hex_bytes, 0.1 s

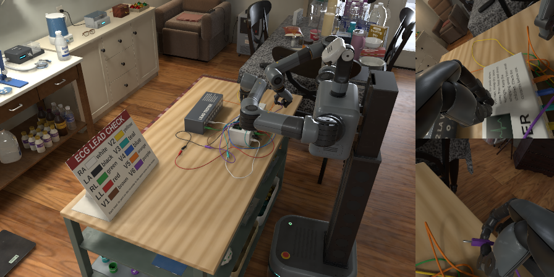R 405 1040 1828, -22 93 28, 97 24 -4, 0, tips 16 34 107, 25 54 109, 6 45 64, -14 42 57. L 213 1003 1761, 1 100 -1, -1 -1 -100, 0, tips 16 -41 122, 24 -52 125, 6 -51 125, -13 -51 121. Base. Camera 1129, 0 57 82, 100 0 0

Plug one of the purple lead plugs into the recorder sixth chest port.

80379D79C8B27796B4FE980080D7FA8007F37FA800800800800800800800800800800800800FFF800800800800800800800800800800800800800800800
